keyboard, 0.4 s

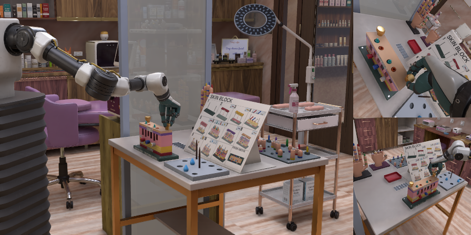R -41 430 2087, -1 100 0, 51 1 86, 18, tips 14 28 124, 25 60 126, 7 62 125, -9 40 60, -21 39 54. Base. Camera 588, 0 19 98, 100 0 0

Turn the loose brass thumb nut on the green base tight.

> d1 s1 e38 x15 thumb 1 0 0 middle 0 -1 -1 ring 0 0 -2 little 0 1 -1
